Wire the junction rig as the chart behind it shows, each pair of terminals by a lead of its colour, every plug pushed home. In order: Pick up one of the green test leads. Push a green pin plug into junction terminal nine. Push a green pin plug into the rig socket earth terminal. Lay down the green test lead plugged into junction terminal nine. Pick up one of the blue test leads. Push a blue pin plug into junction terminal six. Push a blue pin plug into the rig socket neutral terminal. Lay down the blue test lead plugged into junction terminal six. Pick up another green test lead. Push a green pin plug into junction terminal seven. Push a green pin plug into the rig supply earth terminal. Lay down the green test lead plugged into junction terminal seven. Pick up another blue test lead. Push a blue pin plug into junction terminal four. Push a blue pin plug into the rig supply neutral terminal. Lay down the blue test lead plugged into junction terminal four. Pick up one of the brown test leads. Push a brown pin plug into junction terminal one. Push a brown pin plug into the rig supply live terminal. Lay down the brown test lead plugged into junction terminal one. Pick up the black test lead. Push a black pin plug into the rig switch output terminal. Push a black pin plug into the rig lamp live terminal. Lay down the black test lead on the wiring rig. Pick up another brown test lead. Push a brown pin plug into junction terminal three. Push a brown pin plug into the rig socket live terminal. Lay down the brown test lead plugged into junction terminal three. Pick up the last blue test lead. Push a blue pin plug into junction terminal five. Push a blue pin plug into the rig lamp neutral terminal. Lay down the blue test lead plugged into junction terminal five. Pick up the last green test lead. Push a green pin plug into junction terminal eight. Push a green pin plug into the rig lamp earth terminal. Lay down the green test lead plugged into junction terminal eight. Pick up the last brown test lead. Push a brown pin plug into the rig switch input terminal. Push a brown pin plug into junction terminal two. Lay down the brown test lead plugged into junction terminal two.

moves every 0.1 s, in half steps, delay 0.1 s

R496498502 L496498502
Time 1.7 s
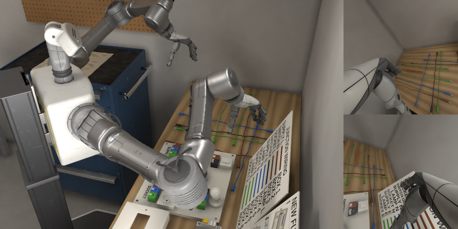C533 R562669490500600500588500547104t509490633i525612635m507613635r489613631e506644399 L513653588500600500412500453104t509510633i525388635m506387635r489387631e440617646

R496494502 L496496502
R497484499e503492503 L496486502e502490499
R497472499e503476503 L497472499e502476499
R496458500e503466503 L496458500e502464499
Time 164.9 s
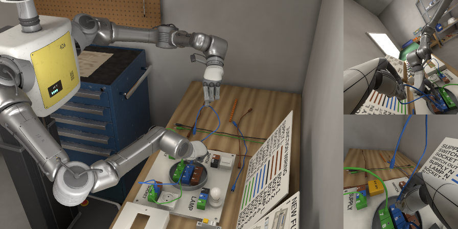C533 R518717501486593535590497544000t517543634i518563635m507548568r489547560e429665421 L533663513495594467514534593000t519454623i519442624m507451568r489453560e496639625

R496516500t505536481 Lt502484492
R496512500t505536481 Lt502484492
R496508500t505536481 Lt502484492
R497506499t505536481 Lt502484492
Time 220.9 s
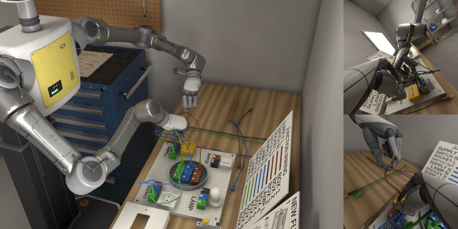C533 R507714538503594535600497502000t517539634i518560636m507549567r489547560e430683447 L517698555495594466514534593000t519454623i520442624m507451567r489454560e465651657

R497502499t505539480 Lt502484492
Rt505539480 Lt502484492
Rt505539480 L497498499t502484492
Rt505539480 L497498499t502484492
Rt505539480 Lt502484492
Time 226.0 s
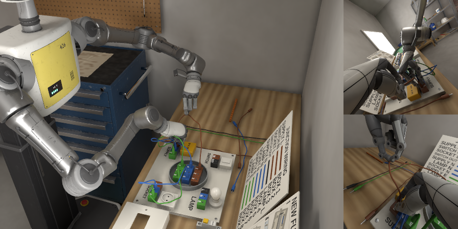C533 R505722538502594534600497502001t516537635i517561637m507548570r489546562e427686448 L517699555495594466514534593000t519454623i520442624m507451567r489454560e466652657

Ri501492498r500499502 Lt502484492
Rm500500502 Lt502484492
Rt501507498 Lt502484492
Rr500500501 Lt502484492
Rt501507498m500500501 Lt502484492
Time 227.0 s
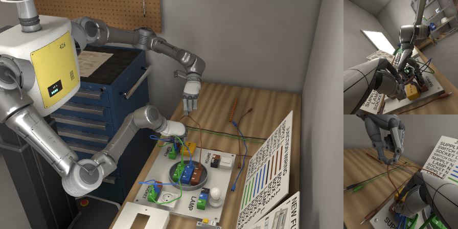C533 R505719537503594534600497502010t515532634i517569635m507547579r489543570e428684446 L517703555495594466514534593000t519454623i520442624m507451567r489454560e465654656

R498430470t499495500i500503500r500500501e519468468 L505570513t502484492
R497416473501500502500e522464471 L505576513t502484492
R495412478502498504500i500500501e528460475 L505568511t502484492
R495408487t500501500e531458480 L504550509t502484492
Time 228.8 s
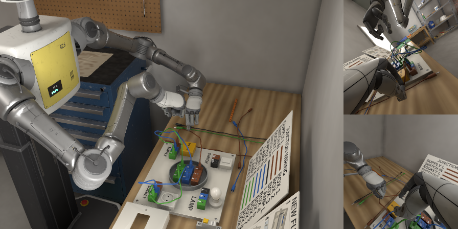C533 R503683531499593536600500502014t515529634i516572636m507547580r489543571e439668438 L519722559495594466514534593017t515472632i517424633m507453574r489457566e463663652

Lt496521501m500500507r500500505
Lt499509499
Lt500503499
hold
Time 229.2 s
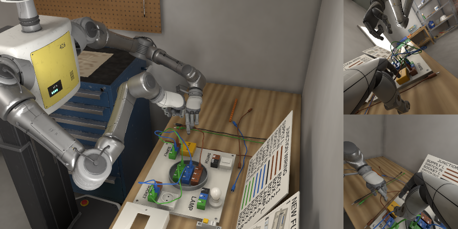C533 R503683531499593536600500502014t515529634i516572636m507547580r489543571e439668438 L519722559495594466514534593047t512492633i516406635m507453580r489457571e463663652

hold
L497494499
L497492497
L497488497
L496484495
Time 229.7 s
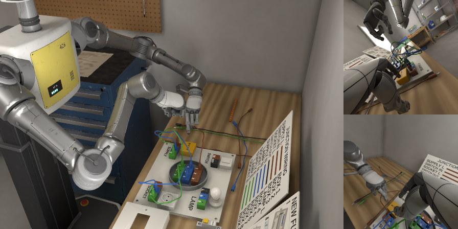C533 R503683531499593536600500502014t515529634i516572636m507547580r489543571e439668438 L519721559495594466514534593046t512492633i516406635m507453580r489457571e463663652

L494478496
L494474496
L494470496
L492468492
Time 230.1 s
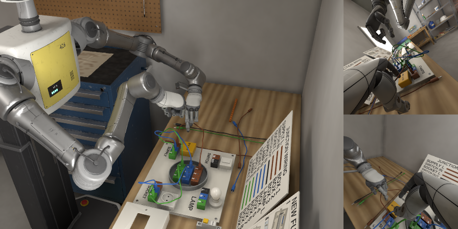C533 R503683531499593536600500502014t515529634i516572636m507547580r489543571e439668438 L518716558495594466514534593046t512492633i516406635m507453580r489457571e463660654

L492466492
L492462492
L493462494e509478505
L492462492
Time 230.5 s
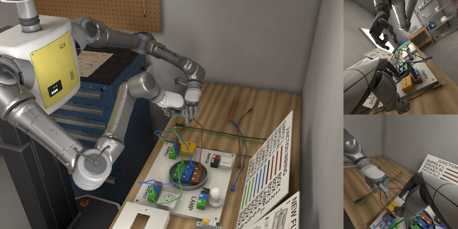C533 R503683531499593536600500502014t515529634i516572636m507547580r489543571e439668438 L517709557495594466514534593046t512492633i516406635m507453580r489457571e464656656

L493462494
L494464496
L497468497
L497476497
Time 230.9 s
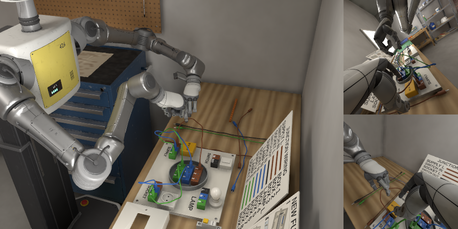C533 R503683531499593536600500502014t515529634i516572636m507547580r489543571e439668438 L516702556495594466514534593046t512492633i516406635m507453580r489457571e465653657

L497484499
hold
L497496499
hold
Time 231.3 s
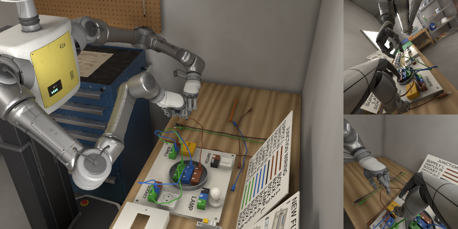C533 R503683531499593536600500502014t515529634i516572636m507547580r489543571e439668438 L517700556495594466514534593046t512492633i516406635m507453580r489457571e465652657

hold
L513506510506504498500t501498498i500502498
L533518521512508497500t501495494i500506494
L555532533518514497500t502492491i500509491
L570544542524516494500t502491491i500509491
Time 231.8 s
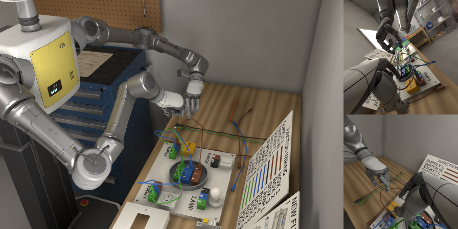C533 R503683531499593536600500502014t515529634i516572636m507547580r489543571e439668438 L523705560495596473520527594037t513486628i516413629m507453580r489457571e469652654

L576550546525518493500t502490495i500509495
L573554545527518493500t502491498i501509498
L567558541527518491500i501510500
L556560535525516492500i501511500
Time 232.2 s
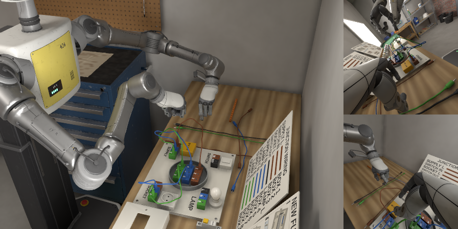C533 R503683531499593536600500502014t515529634i516572636m507547580r489543571e439668438 L539716570497600491533510594020t515475623i517425624m507453580r489457571e479653642

L539550525518512492500t501497500i501507500
L521534515511508495500t501496500i501505500
L508516508t501494500i500504500
L500504500t501495500i500503500
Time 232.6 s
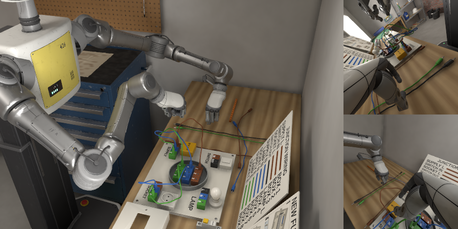C533 R503683531499593536600500502014t515529634i516572636m507547580r489543571e439668438 L545725574499600499539501592012t516471623i518433624m507453580r489457571e483655635

Lt501495500
L497498499501500497500t500499499
Lt500495499i501505498m500500499r500500499
Lt500498500i500501500m499500500r501500500
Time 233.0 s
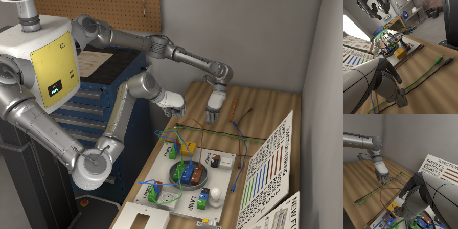C533 R503683531499593536600500502014t515529634i516572636m507547580r489543571e439668438 L545725575500600500539500592006t517466622i519436624m507453580r489457571e483655636

L497500499t500498500i500502499r501500500
L491516499t500499501i499498501r500500501
L486534502t500499500
L486548502503500501500
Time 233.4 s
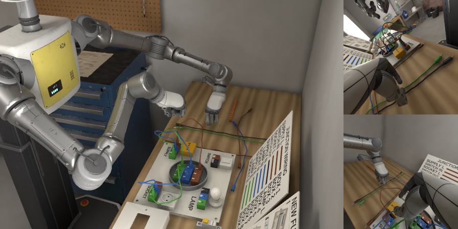C533 R503683531499593536600500502014t515529634i516572636m507547580r489543571e439668438 L544729575500600500539500592004t517464622i519436624m506453580r489457572e482657635

L488550503i500499500e500518485
L491540499
L494524501
L496508500
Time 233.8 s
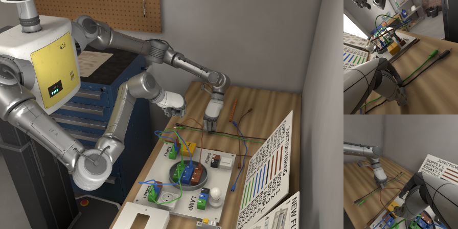C533 R503683531499593536600500502014t515529634i516572636m507547580r489543571e439668438 L543737575499600500539500592003t517464622i519436623m506453580r489457572e482660633

L496504502
hold
hold
hold
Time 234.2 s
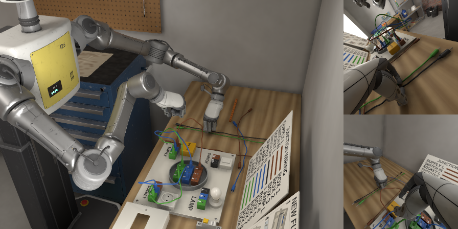C533 R503683531499593536600500502014t515529634i516572636m507547580r489543571e439668438 L543737575499600500539500592003t517464622i519436623m506453580r489457572e482660633

Lt500498500i499500501
Lt501495500i500503501
hold
Lt501495500i500499501
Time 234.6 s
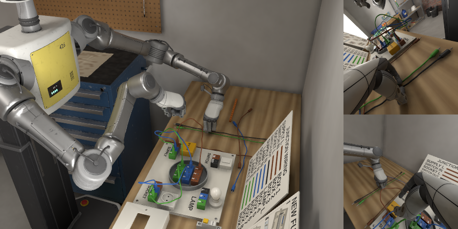C533 R503683531499593536600500502014t515529634i516572636m507547580r489543571e439668438 L543737575499600500539500592000t518460622i519437623m506454580r489457572e482660633

Lt501495500
Lt501495500m500499500
Lt501495500
Lt501495500
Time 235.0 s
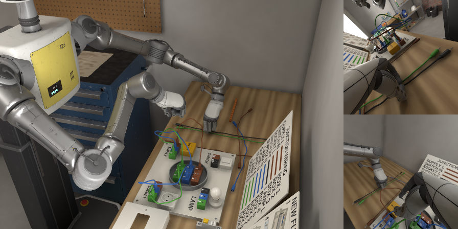C533 R503683531499593536600500502014t515529634i516572636m507547580r489543571e439668438 L543737575499600500539500592000t519454622i519436623m506453580r489457572e482660633

Lt500499500
Lt500497498i500504499m500500499r500500499
Lt501492496i501509497m500500497r500500497
Lt501487494i502513494m500500496r500500497
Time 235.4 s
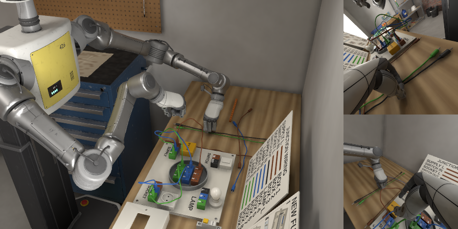C533 R503683531499593536600500502014t515529634i516572636m507547580r489543571e439668438 L543737575499600500539500592000t520450621i519437622m506453579r489457571e482660633

L499504503t501489495i502512495m500500497r500500497
Lt501490495m500500497r500500497
L497502503t500490495i502512495m500500497r500500497
Lt500490495m500500497r500500497
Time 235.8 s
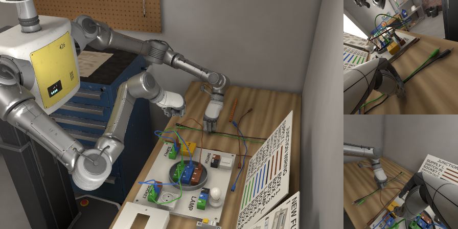C533 R503683531499593536600500502014t515529634i516572636m507547580r489543571e439668438 L543737575499600500539500592000t520448620i519438622m507453574r489457566e482660633

Lt500490495m500500497r500499497
Lt500490495m500500497r500499497
Lt500490495m500500497r500499497
Lt500490495m500500497
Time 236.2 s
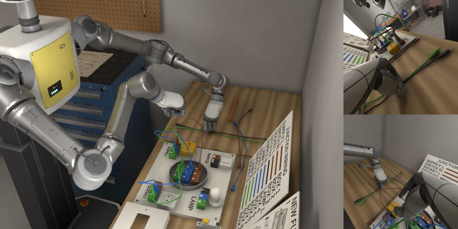C533 R503683531499593536600500502014t515529634i516572636m507547580r489543571e439668438 L543737575499600500539500592000t520448620i519438622m507453570r489456563e482660633

Lt500490495m500499498r500499498
Lt500491495
Lt499497498i501508497m500500503r500500502
Lt498508501i500501500m500500506r500501506
Lt497514502i499497502m500501506r500501508
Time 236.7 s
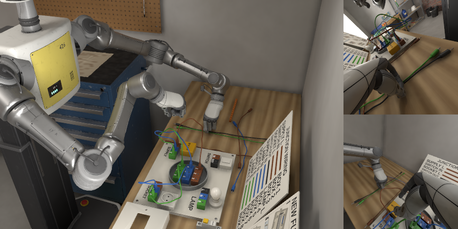C533 R503683531499593536600500502014t515529634i516572636m507547580r489543571e439668438 L543737575499600500539500592000t520450620i519438622m507452570r489455562e482660633

Lt497513502i499496502r500501506
Lt498512502m500500502r500501505
L498502501t498509502i499496503m500500502
Lt498508502m500500502
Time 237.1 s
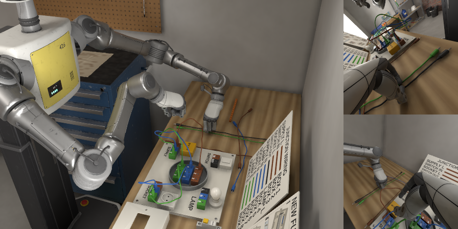C533 R503683531499593536600500502014t515529634i516572636m507547580r489543571e439668438 L543737575500600500539500592000t518462621i519437622m507453575r489457571e482660633

Li499496503m500500502
Li499495503m500500502
Lm500500502
Lt499504502i499494503m500500502
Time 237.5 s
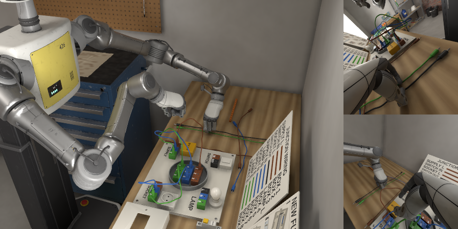C533 R503683531499593536600500502014t515529634i516572636m507547580r489543571e439668438 L543737575500600500539500592004t517465622i519437623m507453577r489457571e482660633

Li499494502m500500502
L497500499t499503502
L497494499i498493502
L498480501m500499501
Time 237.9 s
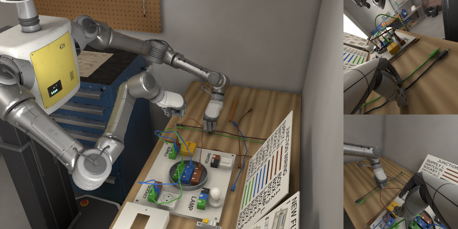C533 R503683531499593536600500502014t515529634i516572636m507547580r489543571e439668438 L543737575499600501539500592006t517466623i519434624m507453579r489457571e482660633

L498464501t500501501
L497440499t500498499i500502499
L501432497t501496499i501505499
L507454497
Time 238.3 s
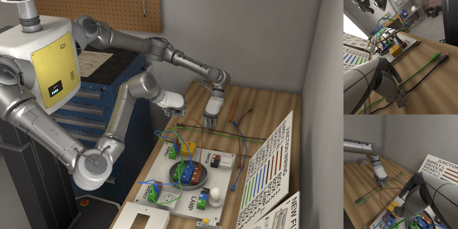C533 R503683531499593536600500502014t515529634i516572636m507547580r489543571e439668438 L543728575500600501539499592009t517466623i518431625m507453580r489457571e482656637

L510484493
L508498494i500501499
hold
hold
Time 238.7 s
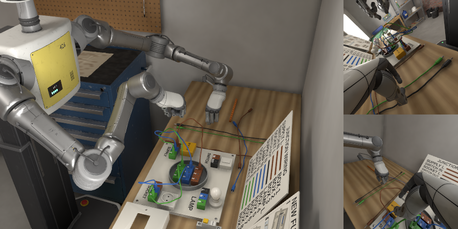C533 R503683531499593536600500502014t515529634i516572636m507547580r489543571e439668438 L545725574499600501539500592004t517464623i519434624m507453580r489457571e483655635

hold
hold
L498500501
L494516507499498498500
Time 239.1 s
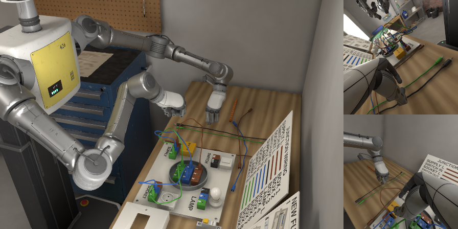C533 R503683531499593536600500502014t515529634i516572636m507547580r489543571e439668438 L545725574500600501539500592004t517464623i519435623m507453580r489457571e483655636

L489534515
L486548519
L487550516
L491540508
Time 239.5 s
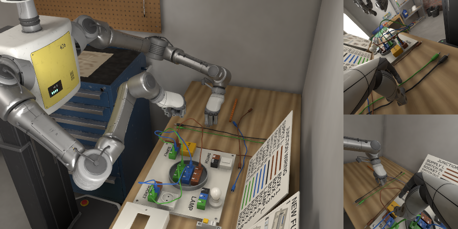C533 R503683531499593536600500502014t515529634i516572636m507547580r489543571e439668438 L543733578500600500538500593004t517464623i519435623m507453580r489457571e481659636

L495526504
L497512499
hold
Li500500501
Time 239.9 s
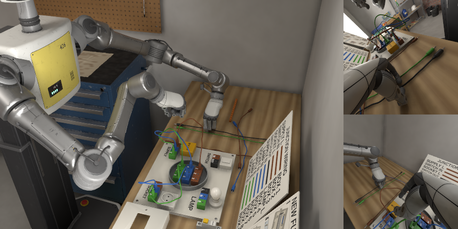C533 R503683531499593536600500502014t515529634i516572636m507547580r489543571e439668438 L543738578500600500538500592004t517464622i519435623m507453580r489457571e481661635

hold
Lt501498500i500501501
Lt501495500i500504501
Lt501495500
Lt501495500i500504501
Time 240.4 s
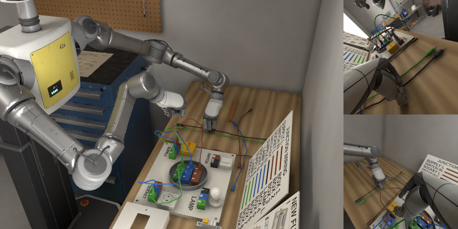C533 R503683531499593536600500502014t515529634i516572636m507547580r489543571e439668438 L543737578500600500538500592000t518461623i519437623m507453580r489457571e481661635

Lt501495500i501505500
Lt501495500
Lt501495500i500504500
L496502502t501495500i500504500
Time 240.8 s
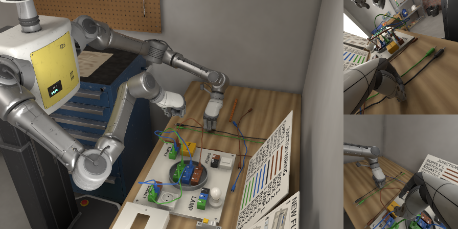C533 R503683531499593536600500502014t515529634i516572636m507547580r489543571e439668438 L543737578500600500538500593000t519455623i520442623m507453580r489457571e481661635

Lt501495500
Lt500496498i500502499
Lt501490496i501508496m500500498r500500498
Lt502485493i503514493m500500496r500500497
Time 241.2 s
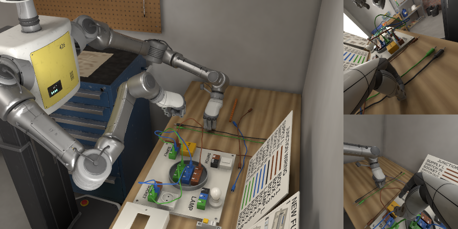C533 R503683531499593536600500502014t515529634i516572636m507547580r489543571e439668438 L543737578500600500538500592000t519454623i519442624m507453580r489457571e481661635

Lt502483492i503515492r500500497
Lt502483492m500500497r500500497
Lt502483492m500500497r500500497
Lt502483492m500500497r500500497
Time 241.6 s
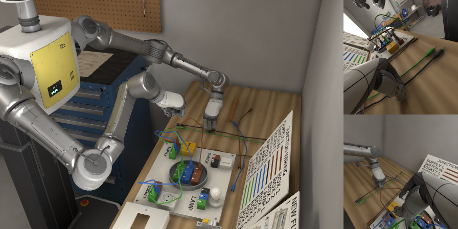C533 R503683531499593536600500502014t515529634i516572636m507547580r489543571e439668438 L543737578500600500538500593000t519454623i519442624m507452576r489457567e481661635

Lt502483492m500500497r500500497
L497502499t502483492m500500497r500499497
L497494499t502483492m500500497r500499497
L496486500t502483492m500500497
